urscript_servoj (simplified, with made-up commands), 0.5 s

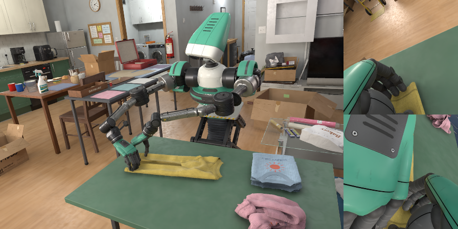R joints 89 31 -80 44 117 -75 -81, 650 -205 19, 0 0 -100, 9 100 0, 31, tips 15 24 124, 21 70 125, 4 70 125, -12 70 122, -28 72 109. L joints 91 -8 -91 54 88 -48 -13, 548 -226 19, -1 0 -100, -32 95 0, 31, tips 15 -24 124, 21 -69 125, 4 -70 125, -12 -71 122, -28 -73 109. Torso joints 167. Base. Camera 1429 481 628, -81 -47 -34, -47 88 -9
right: servoj([1.5559, 0.5480, -1.3967, 0.7598, 2.0386, -1.3037, -1.4086])
right: rq_move(173)
right: set_thumb([0.015, 0.024, 0.124])
right: set_index([0.021, 0.070, 0.125])
right: set_middle([0.004, 0.070, 0.125])
right: set_ring([-0.012, 0.070, 0.122])
right: set_little([-0.028, 0.072, 0.109])
left: servoj([1.5876, -0.1400, -1.5854, 0.9343, 1.5315, -0.8299, -0.2224])
left: rq_move(173)
left: set_thumb([0.015, -0.024, 0.124])
left: set_index([0.021, -0.069, 0.125])
left: set_middle([0.004, -0.070, 0.125])
left: set_ring([-0.012, -0.071, 0.122])
left: set_little([-0.028, -0.073, 0.109])
set_torso([0.167])
set_base([0.000, 0.000, 0.0000])

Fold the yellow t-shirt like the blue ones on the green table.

right: servoj([1.5529, 0.5408, -1.3961, 0.7458, 2.0383, -1.3049, -1.4160])
right: rq_move(175)
right: set_thumb([0.015, 0.026, 0.125])
right: set_index([0.021, 0.069, 0.126])
right: set_middle([0.005, 0.068, 0.126])
right: set_little([-0.028, 0.071, 0.109])
left: servoj([1.5834, -0.1457, -1.5853, 0.9233, 1.5321, -0.8296, -0.2288])
left: set_thumb([0.015, -0.025, 0.124])
left: set_index([0.021, -0.068, 0.126])
left: set_middle([0.004, -0.069, 0.125])
left: set_ring([-0.012, -0.070, 0.122])
left: set_little([-0.027, -0.071, 0.109])
set_base([0.000, 0.000, -0.0003])
